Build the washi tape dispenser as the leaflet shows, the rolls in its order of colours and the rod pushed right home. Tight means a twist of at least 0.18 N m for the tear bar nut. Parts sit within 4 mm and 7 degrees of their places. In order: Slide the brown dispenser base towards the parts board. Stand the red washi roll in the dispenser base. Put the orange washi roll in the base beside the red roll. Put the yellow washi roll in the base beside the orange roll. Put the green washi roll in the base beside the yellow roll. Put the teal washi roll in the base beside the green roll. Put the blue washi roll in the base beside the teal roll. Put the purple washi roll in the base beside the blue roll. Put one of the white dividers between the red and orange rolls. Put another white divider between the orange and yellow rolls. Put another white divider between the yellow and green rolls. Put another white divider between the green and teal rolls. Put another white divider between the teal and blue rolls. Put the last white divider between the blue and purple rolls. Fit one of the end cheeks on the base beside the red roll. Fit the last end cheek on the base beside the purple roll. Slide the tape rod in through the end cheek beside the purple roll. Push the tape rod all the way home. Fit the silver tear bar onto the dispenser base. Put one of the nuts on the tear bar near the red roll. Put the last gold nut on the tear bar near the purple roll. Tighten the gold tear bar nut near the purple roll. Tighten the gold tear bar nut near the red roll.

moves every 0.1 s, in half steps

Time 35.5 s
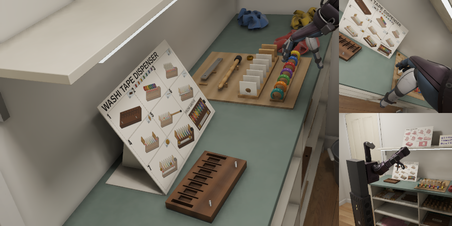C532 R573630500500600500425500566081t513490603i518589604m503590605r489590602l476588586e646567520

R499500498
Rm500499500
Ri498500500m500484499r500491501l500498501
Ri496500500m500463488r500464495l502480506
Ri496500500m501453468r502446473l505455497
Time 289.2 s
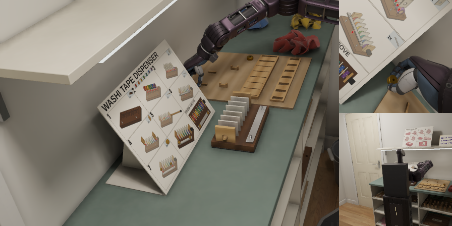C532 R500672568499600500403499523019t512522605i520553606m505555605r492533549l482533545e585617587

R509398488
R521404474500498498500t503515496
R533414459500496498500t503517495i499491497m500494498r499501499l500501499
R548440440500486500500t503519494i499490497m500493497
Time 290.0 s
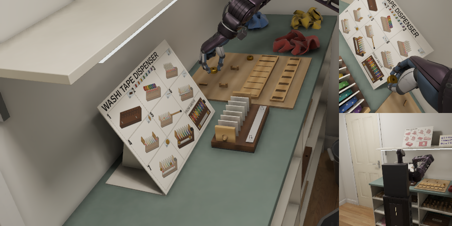C532 R518651545500600501400500503018t512523604i521553606m505555605r492535547l482535543e593598588

R560518410500476500500
R556518409500474500500
R550520410499474498500
R545522404499472498500t503516495i497491497m500494498r500501499e480496466
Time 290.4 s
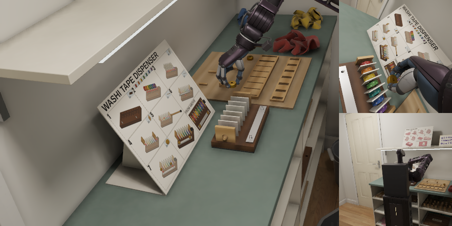C532 R530656526500600501401500483018t512523604i521553605m505554605r492535547l482535543e592597585

R539522403500468500500t503514496m500495498e477498459
R531522403500466500500t503513496i498492497e473506454
R525526403500466498500
R515536419500470500500t502515496
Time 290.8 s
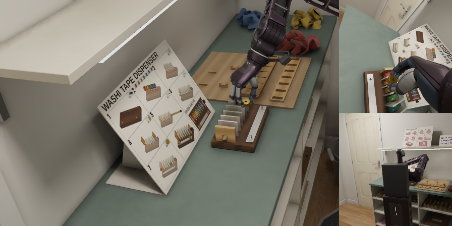C532 R536661505500600502409501460019t513522604i520553605m505554605r492536547l482535542e586598575

R507550440500476500500t502514497i498492498m500496499
R505568466500486500500
R504582485
R501570494i499491497m500495498e483540494
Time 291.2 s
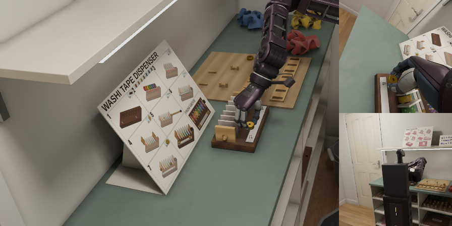C532 R537677499500600502412501452019t513523605i520554606m505555605r492536547l482535542e580607569

R500546498t502513496e490524498
R502520500
hold
hold
hold
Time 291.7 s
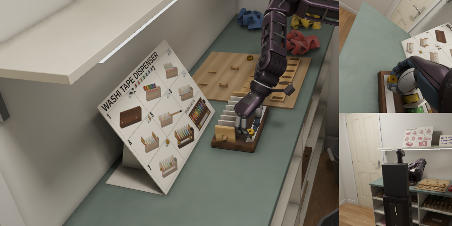C532 R537681499500600502412501452019t513523604i521553605m505555605r492536547l482535542e578610569

hold
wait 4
R500500498498500500500
hold
R500500498498500500500
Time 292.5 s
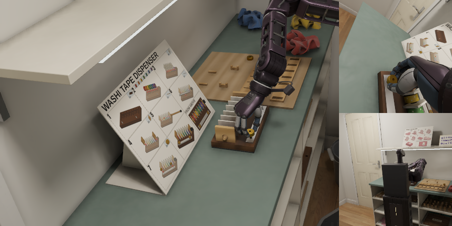C532 R537681499500600500412500452019t513523604i521553605m505555605r492536547l482535542e578611569

hold
R500500498
R500502498
R502504499
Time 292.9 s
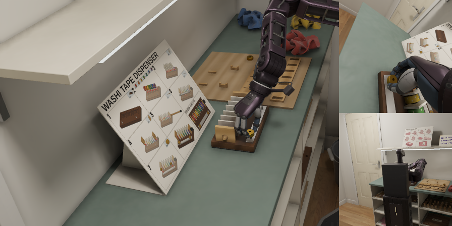C532 R536681499500600500412500452019t513523604i521553605m505555605r492536547l482535542e578611569

hold
R502502499
R500504498
R500508498
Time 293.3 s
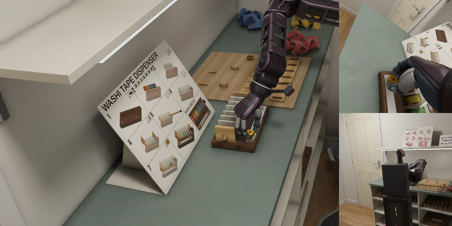C532 R537682499500600500412500452019t513523604i521553605m505555605r492536547l482535542e578611569

R502498499t502516495i498490497m500494498
hold
hold
R500500498
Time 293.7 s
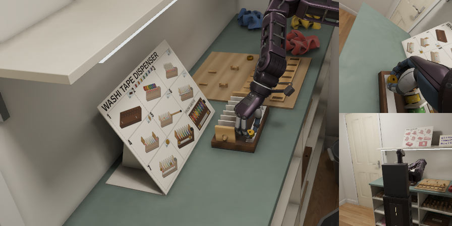C532 R537682499500600500412500452019t513523604i521553605m505555605r492536547l482535542e578611569

hold
hold
Rt501513497i498491498m500495499
R500500500
R500500500498502500500m500495498
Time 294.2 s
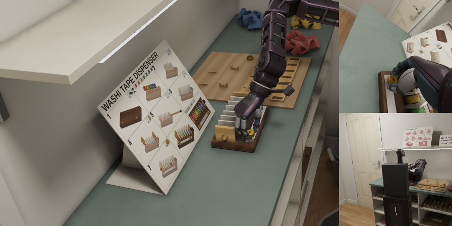C532 R537682499500600500412500452019t512522605i520553606m505555606r492536547l482535542e578612569

R500502500
R500502500500500500500
R502502500
Rt502516495
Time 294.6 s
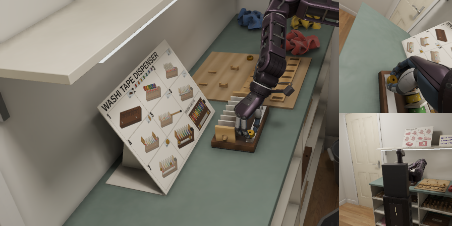C532 R537682499501600499412500452019t512522605i520553606m505554605r492536547l482535542e578612570

R500500500t502515496
R498500500t502514496
R497500497
Rt502516496i498491497
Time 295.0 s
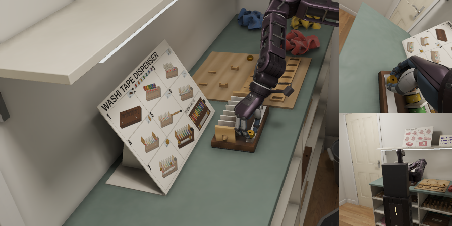C532 R536682499501600499412500452019t513522605i520553606m505554605r492536547l482535542e578612570

R499500496t502518495i498490497m499495498
R501500496t502520494i498490496m499494498
R501500496
R502500499
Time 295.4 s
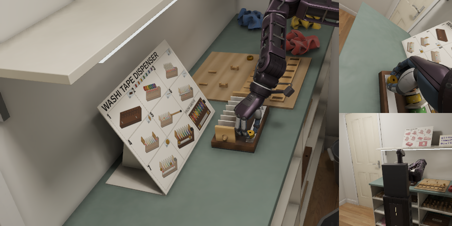C532 R537682499501600499412500452019t512522605i520553605m504554605r492536547l482535542e578612569

Rt502518495i499491497m501495498
R502500500t502514496i499492498m501497499
hold
R500500500
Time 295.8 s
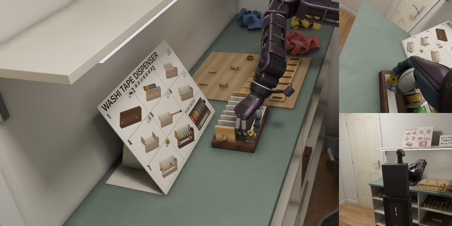C532 R537682499501600499412500452019t512523604i520554606m505555605r492536547l482535542e578612570

Rm500495498
R499504498
R499508498
R499508498t501515496
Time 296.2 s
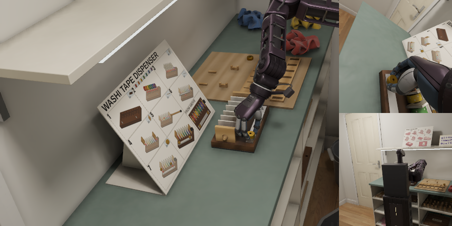C532 R537683499501600499412500452019t513522605i520553606m505554605r492536547l482535542e578613570

Rt502518495i498491497
Rt502520494i498490496m500495498
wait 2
R500502498t501512497i499494498m500497499
Rt500502500i500499500m500499500
Rt500498500i500502500m500502500
R500500500t500496500i500504500m500504500
R500494498t500494499i500510500m500508500r500499501l500500501
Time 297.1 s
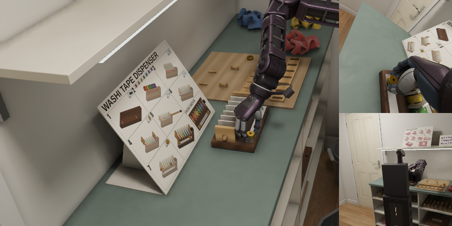C532 R536683499501600499412500452024t512519605i520555605m505555604r492536547l482535542e578613570

R500486498t500494500l500499501
R502472500t500498500m500505501r500499504l500499503
R503458505i500501500l501498505
R505438520r500499506e524452521
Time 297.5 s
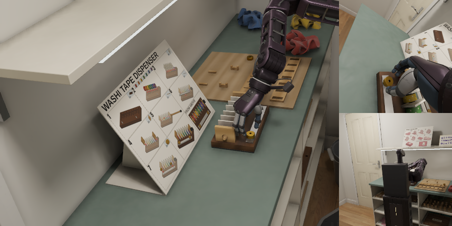C532 R536678500501600499412500452035t512515605i520563605m505562605r492535550l482534546e579610571

R510426542t500501500r500499504l500500503
R514440574500504500500r500500503l500500502
R516468597500506500500r500500502
R518494606500506500500l500500501
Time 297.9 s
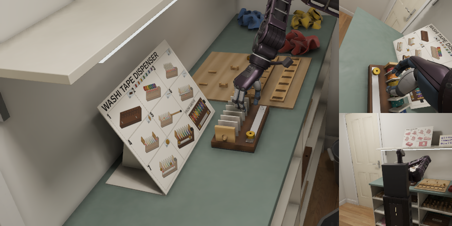C532 R539666514500600499411500454034t512516605i520562605m505563605r492534554l482533549e588602584

R518510606500506498500l500500501e556506580
R518516606502506499500e559510575
R518516606502506500500e564516574
R518516608500506500500e567520569
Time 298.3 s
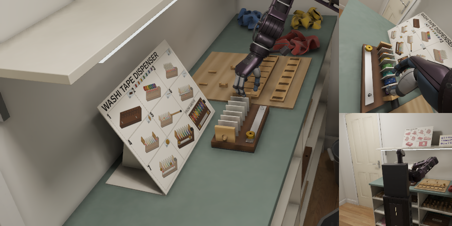C532 R542668535500600499409500458034t512516605i520562605m505563605r492534555l482533550e601605601

R520516608
R520516606502504499500
R518516608502506499500
R518516608502506500500
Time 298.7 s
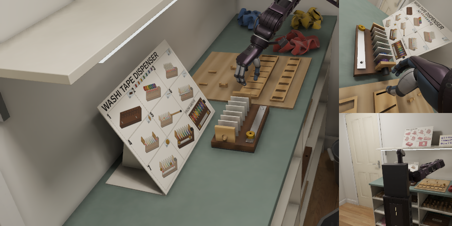C532 R547672562501600499408500462034t512516605i520562605m505563605r492534555l482533550e617610614

R518516608500506500500
R518516608500506500500
R518514606502506500500
R518514606
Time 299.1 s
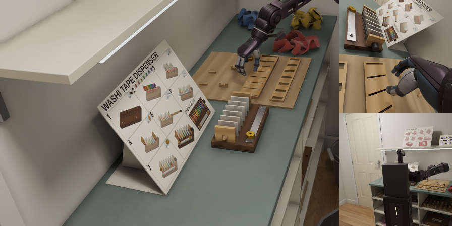C532 R551676586500600499406500466034t512516605i520562605m505563605r492534555l482533550e632618621

R518514608502504499500
R518516608502506499500
R518514606502506500500
R518516608500506500500
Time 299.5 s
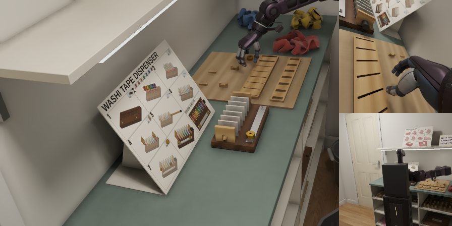C532 R555679610500600499405500469034t512516605i520562605m505563605r492534555l482533550e641624624

R518516608
R518516606502504500500
R516512597502506500500e494504500
R512508575
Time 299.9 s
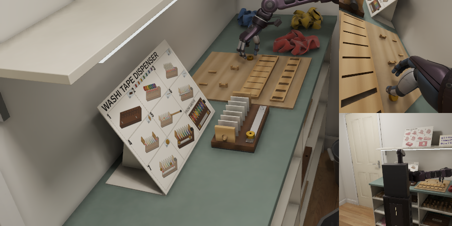C532 R559683633500600498404500473034t512516605i520562605m505563605r492534555l482533550e643627624

R506504549
R503504521
R501500504502502500500
hold
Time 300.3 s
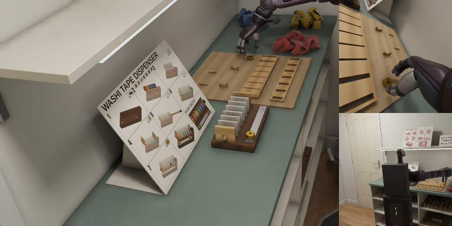C532 R559684640500600499403500474034t512516605i520562605m505563605r492534555l482533550e642628624

hold
hold
hold
hold
R502510499t500511500i500495500m500489500
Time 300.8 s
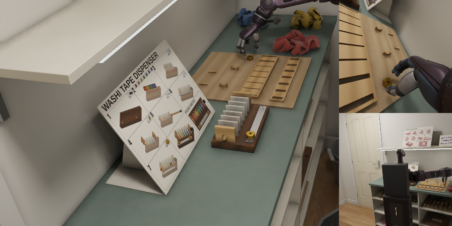C532 R559684640500600499403500474034t512516605i520562605m505562605r492534555l482533550e642628624

R502520499
R502526499502498499500t500505500i500494500m500494500
R501522496t500503500i500494500m500497500
R501514496t500500499i500498500m500499500
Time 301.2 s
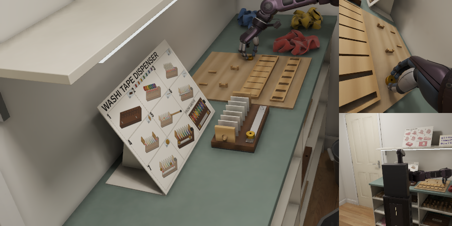C532 R560688640500600501404500474018t512524605i520555606m505553605r492534555l482533550e641629624

Rt501508498i499498499m500496499
Rt502508498m500495498r500500498l501500498
hold
R500508498r500500497
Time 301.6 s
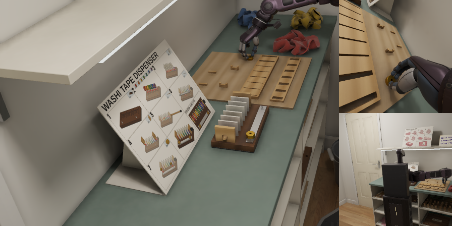C532 R560688640500600501404500474014t512527603i519554605m505553605r492534553l482533548e641629624

R500502498l500500498
R501492496
R501482494
R499480479t501506498i500498499r500501499l500501499
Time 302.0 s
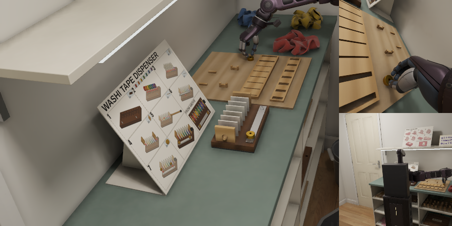C532 R560686639501600500404501473008t513531603i519554605m505549604r492534552l482533547e642629624

R498486460500498500500t500506498i500497499m500497499r500501498
R495486431500496500500t500506498i500497499l500501499
R496488427500494502500t499495502i501503501m500503501r500499504l500499504
R498492458t500499501i500501501m500500501r500499504l500499503
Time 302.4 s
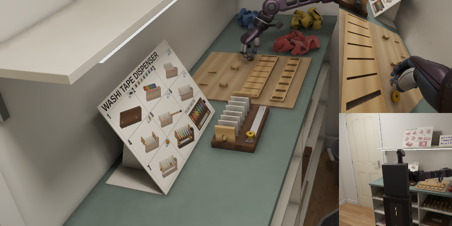C532 R559683627500600501404500470006t513533602i520553604m505549604r492534553l482533548e645628624

Rt499492503i501502502m500504502r500499504l500499504
Ri500499501l500500501
R500500500t500486501i500507500m500512500
R500498506500496500500t500487501i500509500m500512500
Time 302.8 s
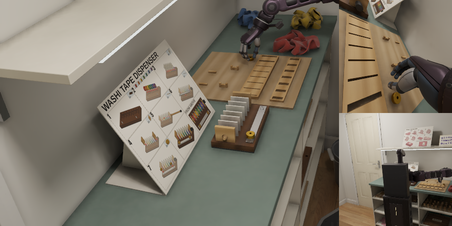C532 R559683627500600500405500470021t513523604i520556605m506556605r492533555l482533550e645628624

R501498519500490500500t500490500
R504500534500482500500
R504500540500478500500
R502500532500482500500
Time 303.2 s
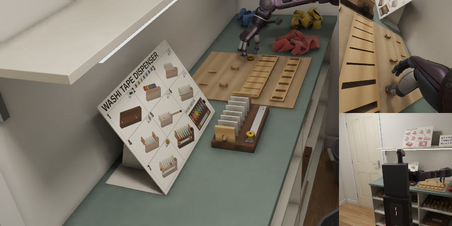C532 R559683634500600500409500458034t512516604i520562606m506563605r492533555l482533550e641629624

R501498519500490500500
R500498508
hold
hold
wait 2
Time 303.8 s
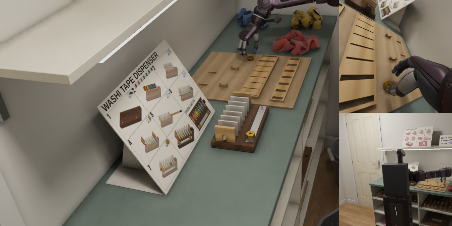C532 R559683636500600500411500455034t512516604i520562606m506563605r492533555l482533550e639629624

hold
R503508503502498500500
R506518510
R504524509
R501526504500500498500
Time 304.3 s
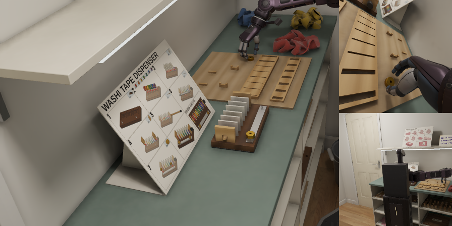C532 R560687638500600500411500455034t512516604i520562606m506563605r492533555l482533550e639630624

R502516500
hold
hold
hold
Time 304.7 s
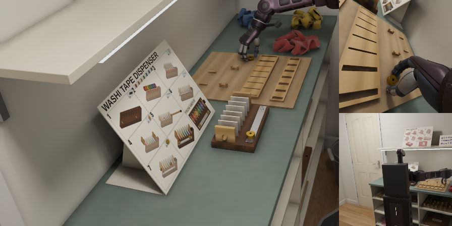C532 R560689638500600501411501455034t512516604i520562606m506563605r492533555l482533550e638631623

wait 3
R499500498t500510500i500494500m500489500
R497500497500502502500
Rt500505500i500494500m500495500
Rt500499500i500496500m500499500
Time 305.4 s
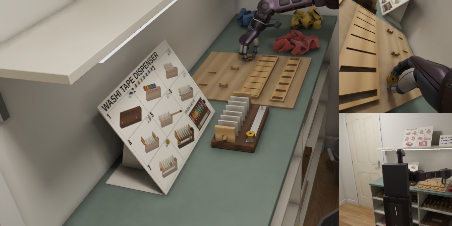C532 R560689638500600500411500455022t512522605i520557606m506556606r492533555l482533550e638631623

Rt501506498i499496499m500496498
Rt501514496i499495498m499492497r500500498l501500498
Rm499493497
Ri499495499r500500497
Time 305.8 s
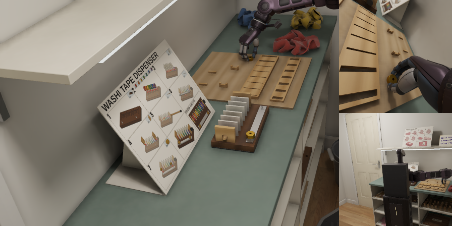C532 R560689638500600500411500455019t513523604i520556605m505554605r492533553l483533548e638631623

R500496498l500500498
R500490498r500500498
R500480498i500494498r500500498l500500498
R501476494
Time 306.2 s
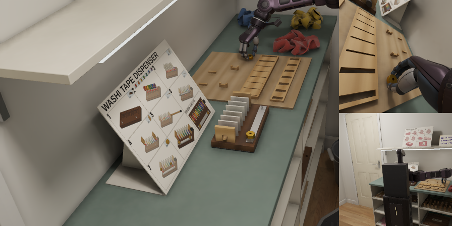C532 R560687638500600500411500455019t513523604i520555605m505554605r492533551l482533546e638631623

R501480480r500500498l500501498
R497486462
R495486433e518488501
R493484407500498500500t500512497r499501498l500501498e518484501
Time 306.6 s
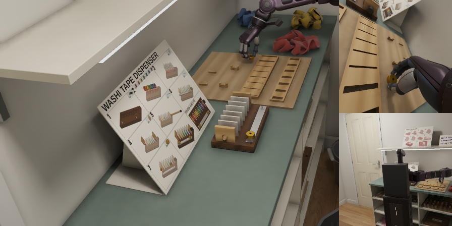C532 R559684628500600500411500455019t513523604i520555605m505554605r492533549l482534544e641629624

R492482393t500513497m500493498
R493482391t501515496i499494499
R493482389t501517495i499493498m500491497r500501499
R493482391500498500500i498492498
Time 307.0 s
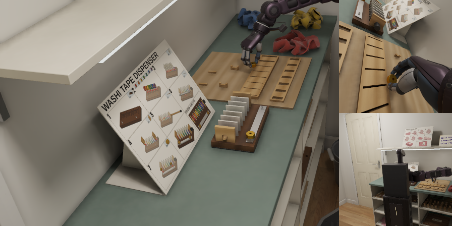C532 R557680604500600501411500454019t512524604i520555605m505554606r492535547l482535543e642626624

R493482389r500501500e476480496
R492480388r500501500e469476494
R492480388e457472489
R492482388e448470485
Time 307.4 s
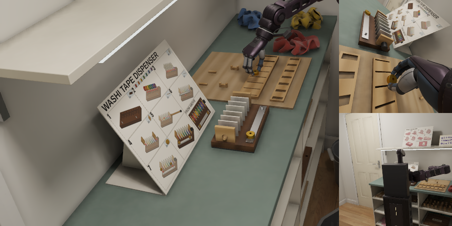C532 R555676581500600501411500454019t512524604i520555605m505554605r492535547l482535543e635621622

R493482391
R493482389500498500500
R493482391
R491482390
